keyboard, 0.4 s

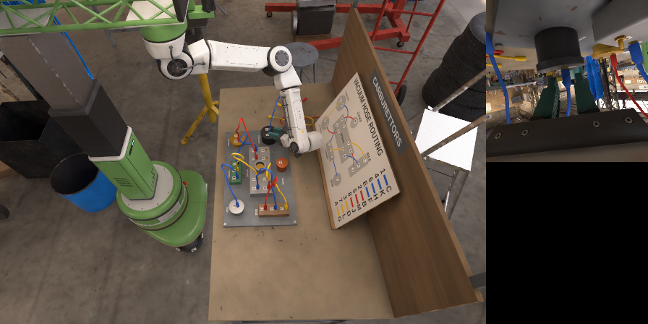R 77 1028 831, -63 47 62, -70 0 -71, 26. Base. Camera 1125, -5 84 55, 100 7 0

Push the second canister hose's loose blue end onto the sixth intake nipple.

> d29 r58 s5 k3 q2 l4 z4
